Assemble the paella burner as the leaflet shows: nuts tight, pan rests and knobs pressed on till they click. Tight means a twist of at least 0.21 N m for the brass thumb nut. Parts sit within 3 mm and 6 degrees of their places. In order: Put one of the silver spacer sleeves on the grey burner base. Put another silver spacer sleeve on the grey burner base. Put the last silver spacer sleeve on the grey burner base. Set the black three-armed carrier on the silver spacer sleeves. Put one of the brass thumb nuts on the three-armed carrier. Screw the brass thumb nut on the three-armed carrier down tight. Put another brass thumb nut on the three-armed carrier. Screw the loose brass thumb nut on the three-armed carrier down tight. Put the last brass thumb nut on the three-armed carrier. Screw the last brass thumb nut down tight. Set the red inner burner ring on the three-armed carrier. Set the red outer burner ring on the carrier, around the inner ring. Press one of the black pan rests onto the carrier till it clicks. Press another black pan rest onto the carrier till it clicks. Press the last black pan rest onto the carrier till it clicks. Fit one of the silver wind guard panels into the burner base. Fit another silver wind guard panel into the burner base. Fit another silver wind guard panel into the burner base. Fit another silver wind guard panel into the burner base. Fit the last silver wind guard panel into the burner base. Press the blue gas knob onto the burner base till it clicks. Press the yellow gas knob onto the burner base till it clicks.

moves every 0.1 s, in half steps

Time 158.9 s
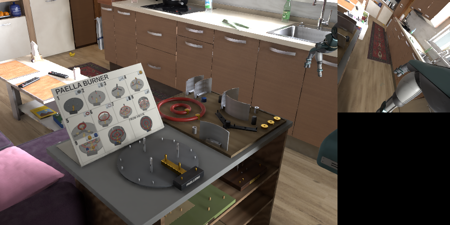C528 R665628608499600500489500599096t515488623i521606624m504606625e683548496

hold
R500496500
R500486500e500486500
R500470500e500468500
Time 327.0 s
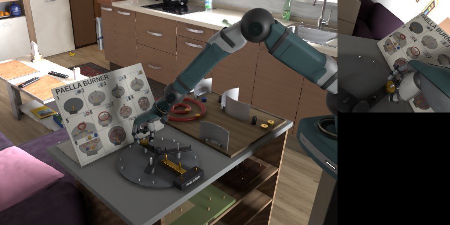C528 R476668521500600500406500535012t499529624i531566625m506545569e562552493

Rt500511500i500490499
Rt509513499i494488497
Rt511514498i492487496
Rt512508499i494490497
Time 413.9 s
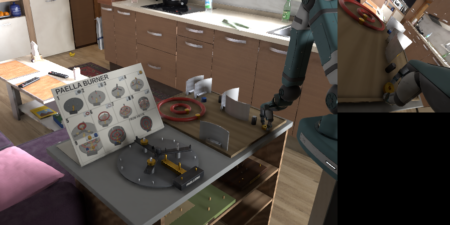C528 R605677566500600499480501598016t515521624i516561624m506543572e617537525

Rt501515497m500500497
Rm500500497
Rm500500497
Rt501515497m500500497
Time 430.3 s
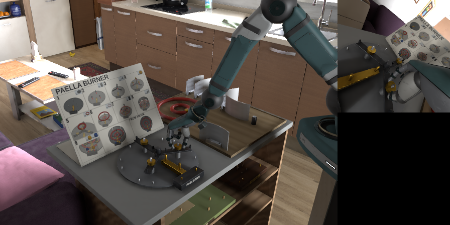C528 R507668511500600500407500536010t507529624i524564625m507544569e574537489

Rt512513496i494487496
Rt511515496
Ri498486496
Rt503498500i498501500
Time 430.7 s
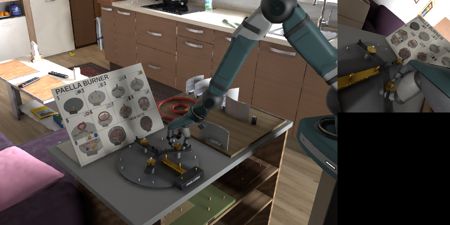C528 R507668511500600500407500536013t516527624i515566625m507544569e574537490

Rt502495500i499504500
Rt500495500i500504500
Rt494497500i506502500
Rt486502500i512498500
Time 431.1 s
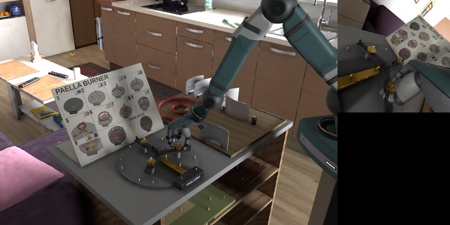C528 R507668511500600500407500536019t517523624i515570625m507544569e574537489

Rt482507500i516494500
Rt486509499i512492499
Rt496510499i504491499
Rt506512499i496488498
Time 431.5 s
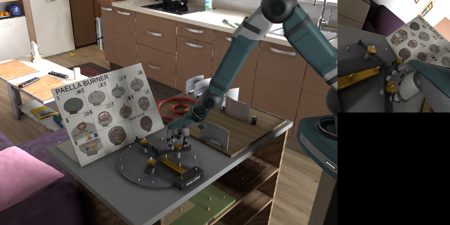C528 R507668511500600500407500536009t498529624i532563625m507544569e574537489

Rt510514498i492486496
Rt512509500i493490497
Rt512508499
Rt513508499i494490496
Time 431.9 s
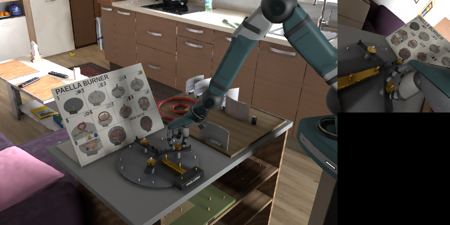C528 R507668511500600500407500536005t501532624i529560626m507544569e574537489

Rt513509498i494490496
Rt513510497i492490495
Rt513511496i492489495
Rt513513495i493488495
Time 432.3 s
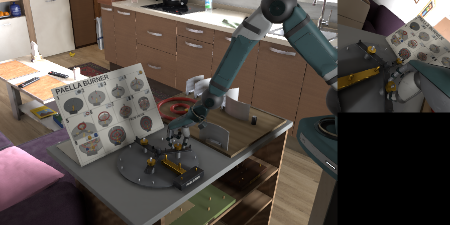C528 R507668511500600500407500536011t508528624i522565626m507544569e574537489

Rt511514495i495486495
Rt510515496i498486496
Rt504499500i498500500
Rt502496500i499503500
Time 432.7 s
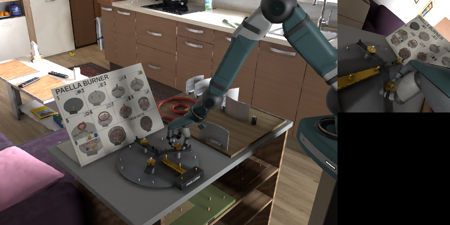C528 R507668511500600500407500536014t516527624i515567625m507544569e574537490

Rt501495500i499504500
Rt497497500i503503500
Rt489500500i509500500
Rt483505500i515495500
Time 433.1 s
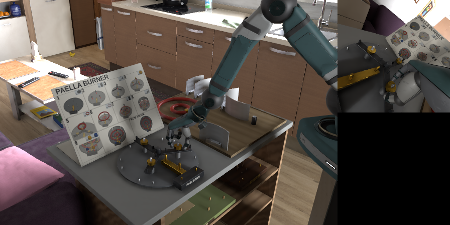C528 R507668511500600500407500536020t513522624i519570626m507544569e574537489

Rt484508500i515492500
Rt492509499i508491499
Rt502511499i499489498
Rt509514498i493487496
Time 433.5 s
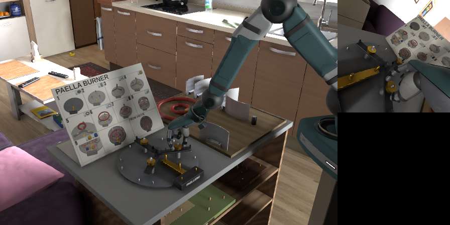C528 R507668511500600500407500536005t499532624i532560625m507544569e574537489

Rt510513498i492487496
Rt512508500i494490497
Rt512508499i493491496
Rt513508498i493491496
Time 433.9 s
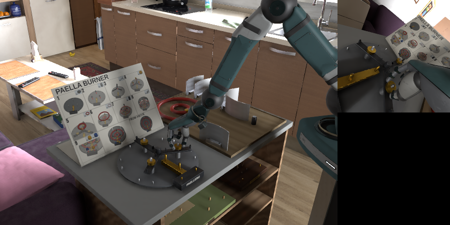C528 R507668511500600500407500536005t502532624i529560625m507544569e574537489

Rt513509497i492490495
Rt514511496i493489495
Rt514512496i493489495
Rt512513496i494487496
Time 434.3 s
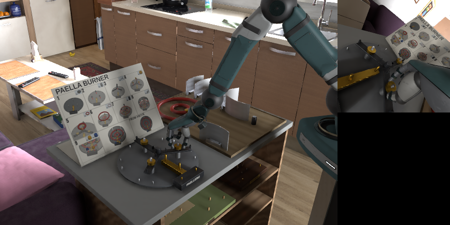C528 R507668511500600500407500536012t509528624i521565625m507544569e574537489

Rt511514496
hold
Rt503498500i498502500
Rt502495500i499504500
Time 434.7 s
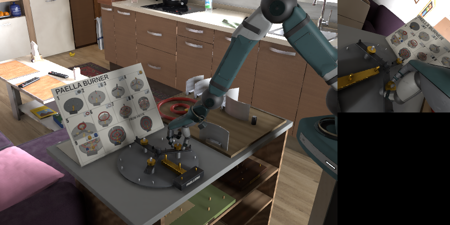C528 R507668511500600500407500536014t517526624i515567626m507544569e574537489

Rt499495500
Rt492498500i507501500
Rt485502500i514497500
Rt482507500i516493500
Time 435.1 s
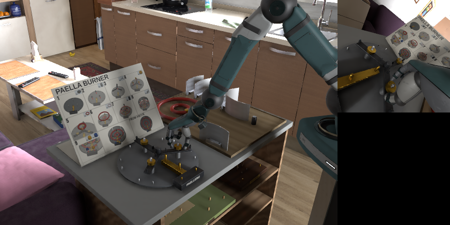C528 R507668511500600500407500536019t509523624i522569626m507544569e574537489

Rt488509499i511492499
Rt498511499i502491498
Rt507513499i495488497
Rt511514498i492486496
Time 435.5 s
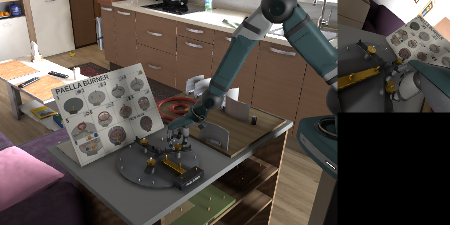C528 R507668511500600500407500536003t500533624i531559624m507544569e574537489

Rt512508499i494490497
Rt512508499i493491497
Rt513508498
Rt513509498i493491496
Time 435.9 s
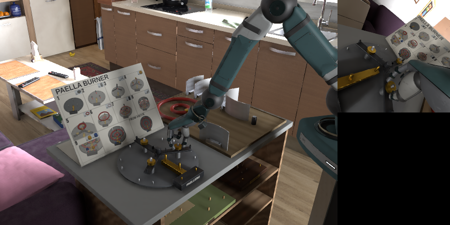C528 R507668511500600500407500536006t503531624i528561625m507544569e574537489

Rt514511497i493490496
Rt513512496i492489495
Rt513513496
Rt511514495i495487495
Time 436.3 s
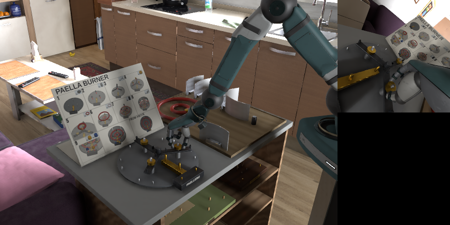C528 R507668511500600500407500536012t511527624i519565625m507544569e574537489

Rt510515496i498486496
Rt504499500i497501500
Rt502496500i499504500
Rt500495500i499504500
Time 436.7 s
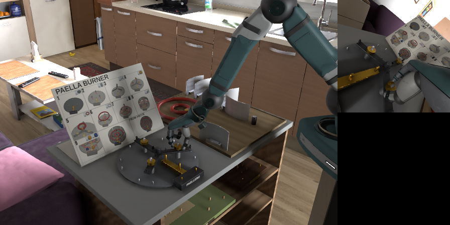C528 R507668511500600500407500536016t517525624i515568625m507544569e574537489

Rt495497500i504502500
Rt488500500i511499500
Rt483506500i516495500
Rt485508500i514492500
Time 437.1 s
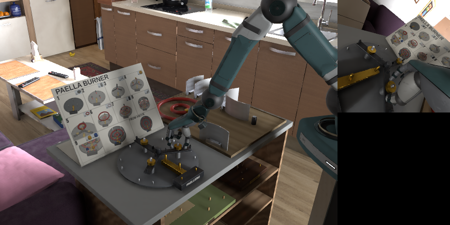C528 R507668511500600500407500536019t508523624i522569626m507544569e574537489

Rt494510499i506491499
Rt504512499i497489498
Rt510514498i492486496
Rt512509500i493489497
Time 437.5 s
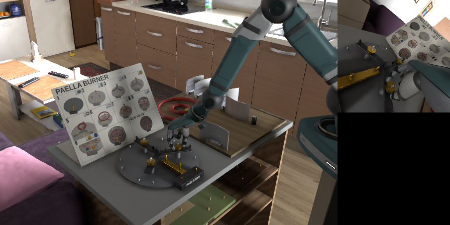C528 R507668511500600500407500536004t500533624i531559625m507544569e574537489

Rt512508499i494490497
Ri494490496
Rt512509498i493490496
Rt513510497i492490495
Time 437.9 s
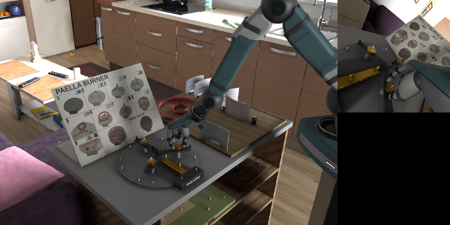C528 R507668511500600500407500536006t503531624i528561626m507544569e574537489

Rt514511496i492489495
Rt513513495i493488495
Rt512514495i495487495
Ri497486496
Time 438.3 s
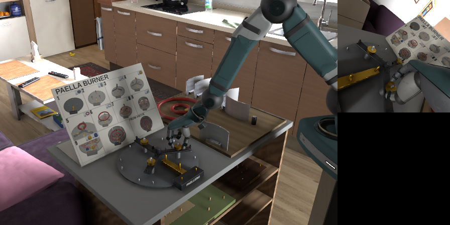C528 R507668511500600500407500536013t513527624i517566625m507544569e574537489

Rt504500500i497500500
Rt502497500i499503500
Rt501495500i499504500
Rt498496500i502503500
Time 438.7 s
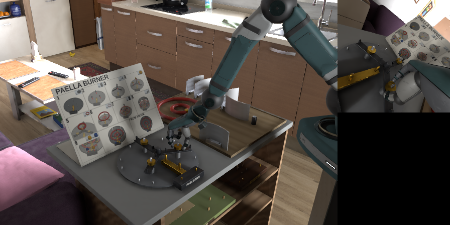C528 R507668511500600500407500536017t517524624i515569625m507544569e574537489

Rt490499500i508500500
Rt484504500i515496500
Rt483508500i516492500
Rt490509499i509492499
